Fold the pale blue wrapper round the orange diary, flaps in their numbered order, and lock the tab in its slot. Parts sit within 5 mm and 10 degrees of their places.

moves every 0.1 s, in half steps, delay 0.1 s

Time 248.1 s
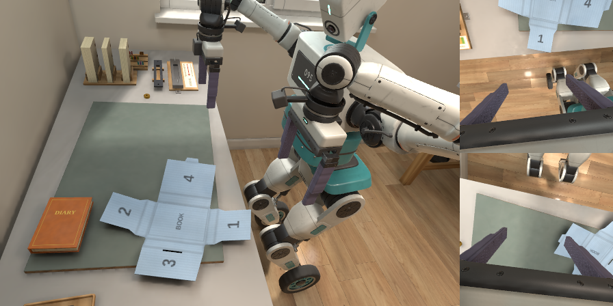C542 R497620447500600500525500403128e510565520 L552615361500600500475500597128e618559329

hold
B501500504
B503500513
B505500526
B508500538
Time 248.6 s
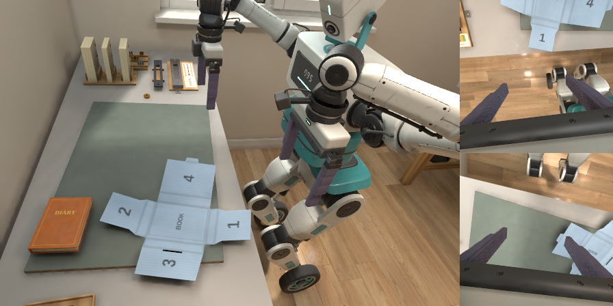C542 R497620444500600500528500404128e508565519 L553615360500600500472500596128e620559329

R501500497 L502500499 B510501549
B512501559
R501500497 B514501566
L502500499 B515501571
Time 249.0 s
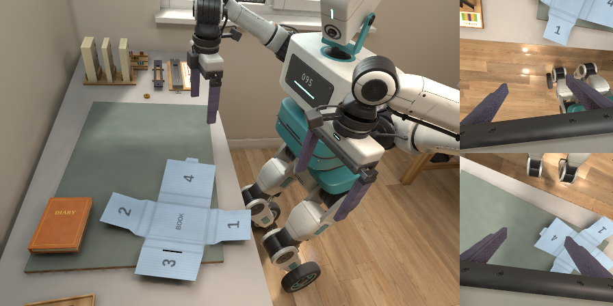C542 R496620425500600500543500410128e496565502 L565615351500600500457500590128e634559331

B515501574
B515501574
B515501572
B514501568
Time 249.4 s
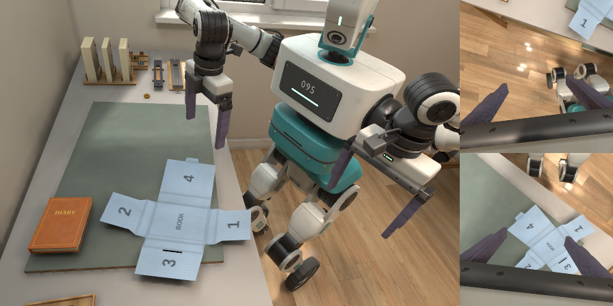C542 R499620398500600500562500422128e483565474 L584615342500600500438500578128e656559337

B513500561
L500500500 B511500553
B508501543
B506501531
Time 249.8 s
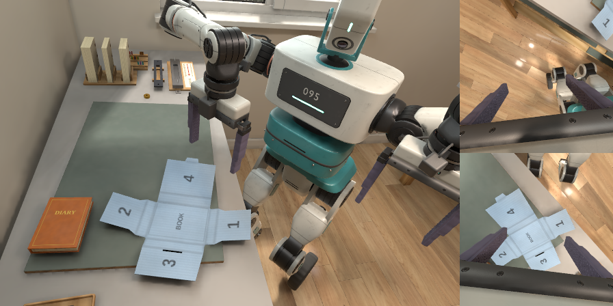C542 R506620378500600500575500434128e476565448 L600615338500600500425500566128e672559347

L500500500 B504500518
R496500502
L496500502
hold
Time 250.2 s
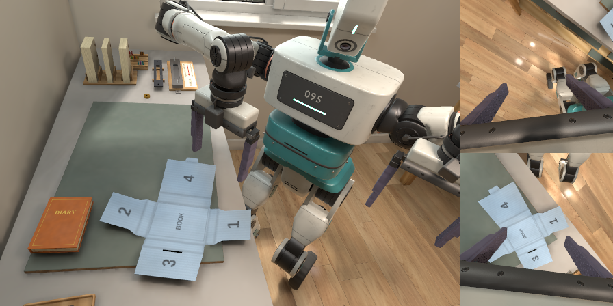C542 R508620373500600500578500437128e475565439 L604616337500600500422500562128e677559351

L500500500
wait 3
L498500501
L493500504502496504500
L487500509505490509500
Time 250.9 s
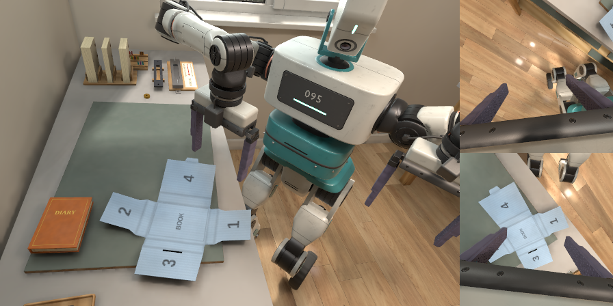C542 R509620373500600500578500437128e475565439 L604616337500600500422500562128e676559351

L480500513509484513500
L469500519515480519500e511510503
L458496522518474525500e514510506
L450490526521468527500e516514505
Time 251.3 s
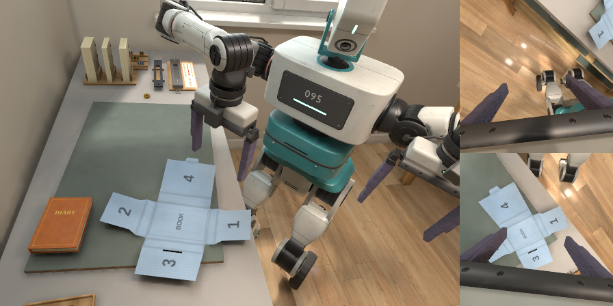C542 R509620373500600500578500437128e475565439 L599616340490599507416488553128e678561351

L443482530527462531500e518520504
L433470531534456534500e520524503
L427458529542452537500e520528503
L424444524550448539500e522532504
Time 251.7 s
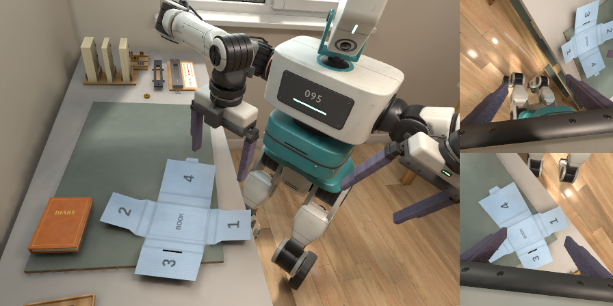C542 R509620373500600500578500437128e475565439 L586611347464591520411460521128e682564352

L423426518560444541500e522536502
L423410509569444541500e521538500
L430396496578444540500e520542499
L440382480589444541500e517546498
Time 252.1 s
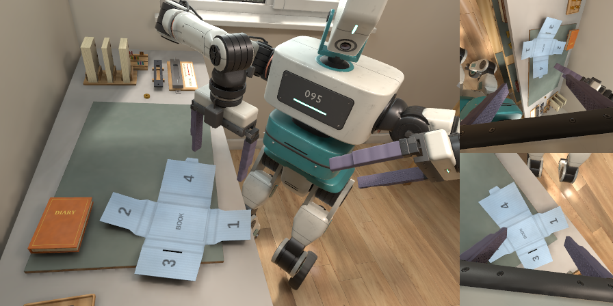C542 R509620373500600500578500437128e475565439 L569596351429563532429440463128e686571352

L451374463600448540500e515550494
L467372441609452540500e512552493
L480376420618458540500e509552491
L496386403625466540500
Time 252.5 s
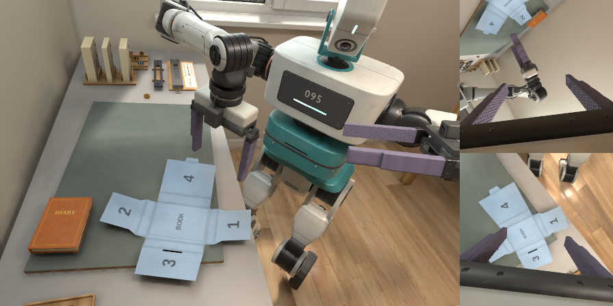C542 R509620373500600500578500437128e475565439 L558569343405514527470478407128e689581352

L507408388631472539500
L516434381639480540500
L518464380643488540500
L513498387645496539500
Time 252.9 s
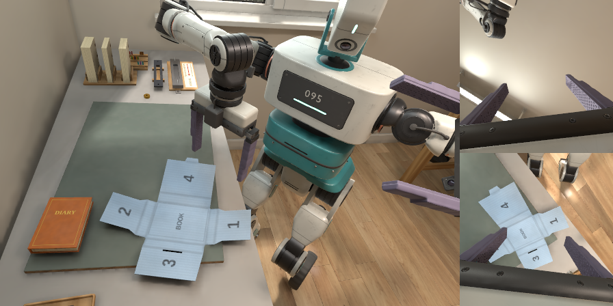C542 R509620373500600500578500437128e475565439 L559548319404473497484566426128e690590350

L505532402645502535500
L497558425641506532500
Re502500499 L488576452634508527500e484524483
L482582478625508522500e487512484
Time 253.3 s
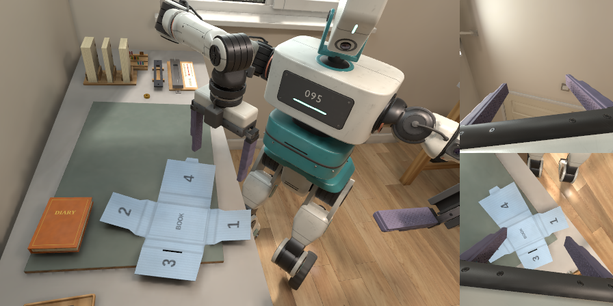C542 R509620373500600500578500437128e475565439 L560553298411473463463590523128e687598346

L480578501616508518500e487508484
L479582516613508513500e486508482
L482582518610504508500e484508482
L489582517603498502500e474508477
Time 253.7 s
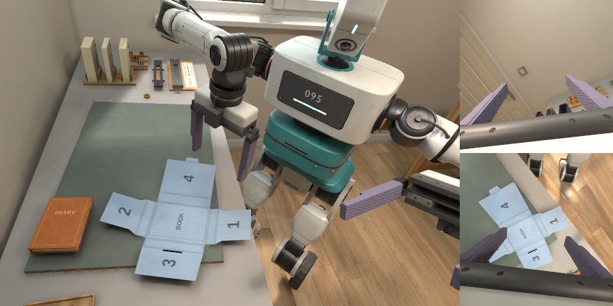C542 R509620373500600500578500437128e475565439 L556571297410500456458530586128e684601343

L494578514592494494500e471508475
L499570516578492489500e468506474
L504562520567492485500e475502479
L509556525560492484500
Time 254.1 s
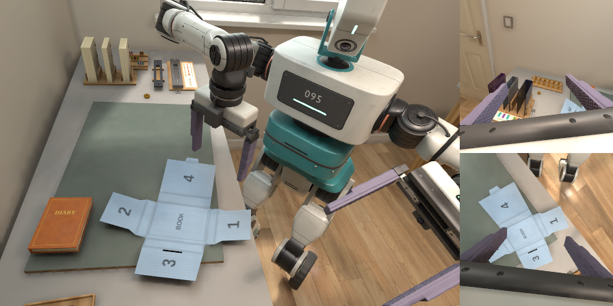C542 R509620373500600500578500437128e475565439 L554588300413532464454468583128e678602338

L510546528552492484500
L511540530545494483500
L512532532539496484500
L511526530533496485500e479494486
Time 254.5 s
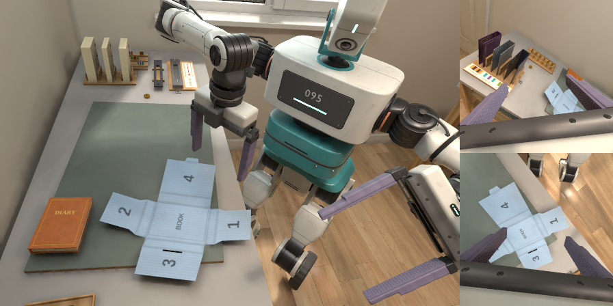C542 R509620373500600500578500437128e475565439 L557599307420555477444444561128e672603334

L512520527527496486500e483492489
L510514524522498486500e483496489
L510510519517498489500e486496491
L507506514511500494500e495492498
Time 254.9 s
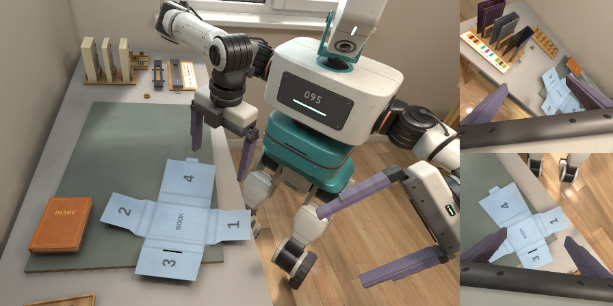C542 R509620373500600500578500437128e475566439 L559603313427568489436439547128e668602331

L505504509507500496500e496500497
Le497496499
hold
hold
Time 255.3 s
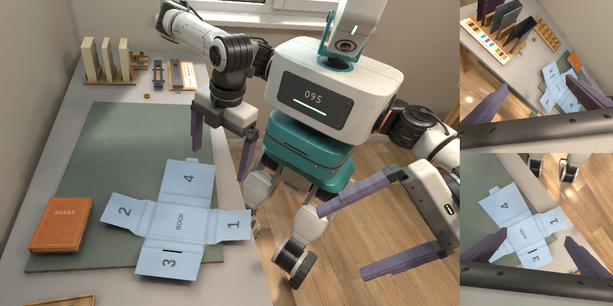C542 R509620373500600500578500437128e475565439 L560605315430571492434439543128e667601331

L500502500
hold
R504506498500506500500
R509516495500514500500
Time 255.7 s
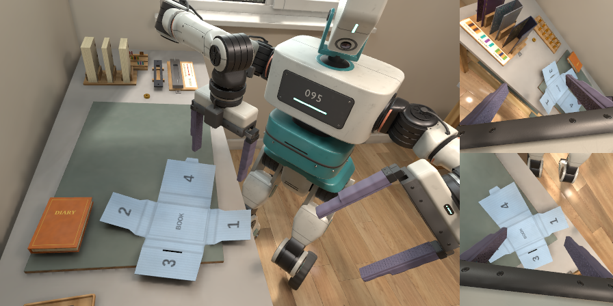C542 R509620373500600500578500437128e475565439 L560605315430571492434439543128e668601331

R513530491500524500500
R516540487500532500500
R518544486500534500500
R520544487500534500500
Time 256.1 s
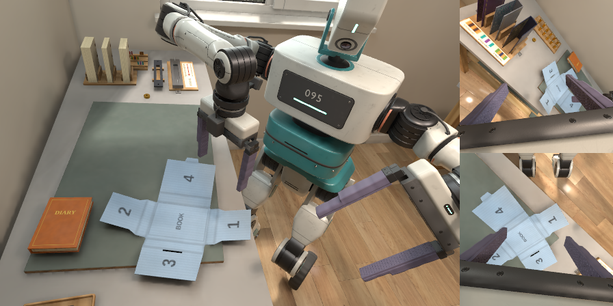C542 R511626371500600500566500425128e476566437 L560605315430571492434439543128e668601331

R520546487500536500500
R520548487500536500500
R520548487498536501500
R518550486498536501500
